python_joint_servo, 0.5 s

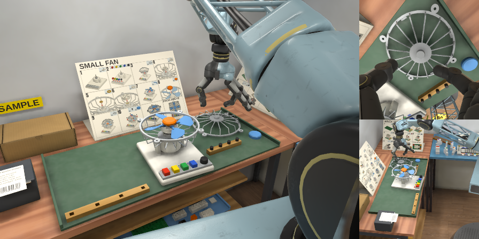R joints -5 65 -41 71 44 60 84, 860 -234 111, 0 1 -100, -58 -82 0, 67, tips 0 -54 176, 30 124 157, 0 36 164, -30 124 157. Torso joints 570. Camera -49 235 566, 84 -29 -46, -32 -95 1
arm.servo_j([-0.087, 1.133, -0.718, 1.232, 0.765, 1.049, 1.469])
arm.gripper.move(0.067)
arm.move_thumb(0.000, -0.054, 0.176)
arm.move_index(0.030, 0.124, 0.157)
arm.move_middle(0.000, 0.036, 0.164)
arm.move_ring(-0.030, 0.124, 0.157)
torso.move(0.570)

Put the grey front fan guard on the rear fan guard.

arm.servo_j([-0.075, 1.173, -0.700, 1.220, 0.780, 1.006, 1.475])
arm.gripper.move(0.037)
arm.move_thumb(0.000, -0.034, 0.158)
arm.move_middle(0.000, 0.025, 0.160)
arm.move_ring(-0.030, 0.125, 0.157)
